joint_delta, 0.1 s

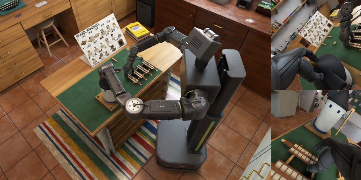R joints 43 66 -62 95 103 -49 -37, 463 -273 50, -14 12 -98, 62 79 0, 49, tips 13 9 105, 19 71 106, 5 70 105, -8 34 55, -18 33 50. L joints 90 12 -84 71 88 -58 1, 584 -70 251, 1 -1 -100, -53 85 -1, 41, tips 12 -13 104, 20 -66 105, 5 -68 105, -8 -35 53, -18 -33 47. Torso joints 681. Base. Camera 291 758 1226, 8 -60 -80, -100 -9 -3

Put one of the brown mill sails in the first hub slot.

R484486496480498514482491t500505500i500496500m500496500r500500500l500500500 L494498497495500501495485t500489499i500504500m501505499r500500500l500500500 B500500500
